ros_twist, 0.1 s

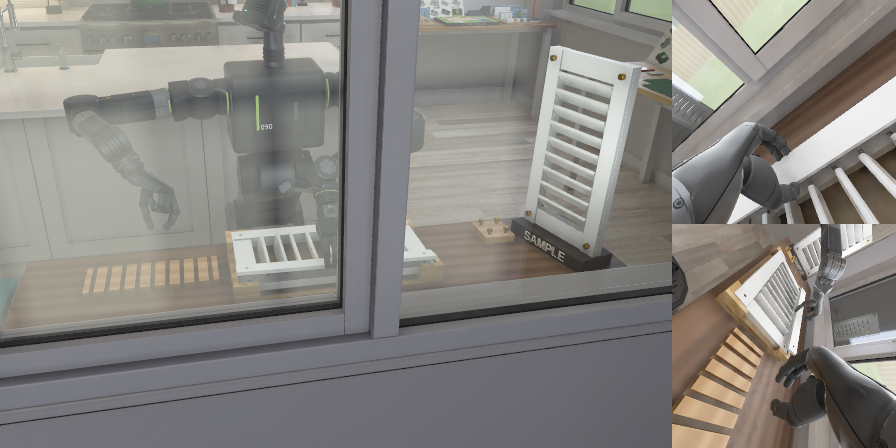R 457 -382 942, 41 -10 -91, 23 97 0, 23, tips 15 28 125, 24 65 125, 6 66 126, -10 40 66, -22 39 59. L 601 10 865, 14 1 -99, -99 6 -14, 38, tips 15 -18 125, 23 -71 125, 6 -71 126, -10 -42 56, -22 -42 50. Base. Camera 1936 -357 1653, -86 25 -45, 27 96 1

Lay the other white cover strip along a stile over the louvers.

right_twist: {linear: {x: 0.000, y: 0.000, z: 0.000}, angular: {x: 0.00, y: 0.00, z: 0.00}}
right_gripper: {position: 0.023}
right_thumb: {thumb_x: 0.000, thumb_y: 0.000, thumb_z: 0.000}
right_index: {index_x: 0.000, index_y: 0.000, index_z: 0.000}
right_middle: {middle_x: 0.000, middle_y: 0.000, middle_z: 0.000}
right_ring: {ring_x: 0.000, ring_y: 0.000, ring_z: 0.000}
right_little: {little_x: 0.000, little_y: 0.000, little_z: 0.000}
left_twist: {linear: {x: 0.004, y: 0.002, z: -0.033}, angular: {x: -0.01, y: -0.02, z: 0.04}}
left_gripper: {position: 0.023}
left_thumb: {thumb_x: 0.000, thumb_y: 0.000, thumb_z: 0.000}
left_index: {index_x: 0.000, index_y: 0.000, index_z: 0.000}
left_middle: {middle_x: 0.000, middle_y: 0.000, middle_z: 0.000}
left_ring: {ring_x: 0.000, ring_y: 0.000, ring_z: 0.000}
left_little: {little_x: 0.000, little_y: 0.000, little_z: 0.000}
cmd_vel: {linear: {x: 0.000, y: 0.000}, angular: {z: 0.00}}
